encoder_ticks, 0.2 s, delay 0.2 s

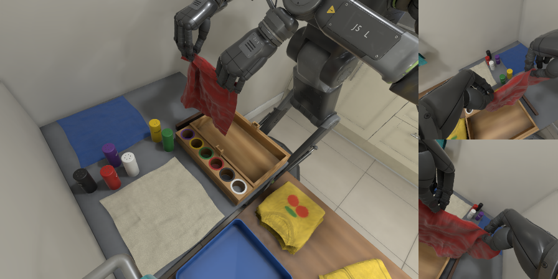R joints 53 24 -48 114 27 -92 49, 500 -55 289, 15 8 -98, 97 17 17, 0, tips 17 40 124, 23 51 126, 8 50 126, -13 47 122, -27 49 109. L joints 77 40 -73 114 59 -79 84, 470 77 291, -10 -34 -94, -99 -10 14, 0, tips 17 -45 122, 22 -57 126, 4 -51 124, -12 -48 122, -28 -50 109. Torso joints 397. Base. Camera 755 425 608, -37 -50 -78, -86 50 8
2654,2318,1498,3341,2358,1003,2600,0,17,40,124,23,51,126,8,50,126,-13,47,122,-27,49,109,2923,2504,1220,3340,2714,1144,3008,0,17,-45,122,22,-57,126,4,-51,124,-12,-48,122,-28,-50,109,397,0,0,2048

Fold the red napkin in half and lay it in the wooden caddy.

2654,2318,1499,3341,2358,1004,2600,0,20,72,107,20,32,116,5,39,120,-13,47,122,-27,49,109,2923,2504,1220,3339,2714,1144,3008,0,17,-55,119,21,-47,123,4,-50,124,-12,-48,122,-28,-50,109,397,0,0,2048
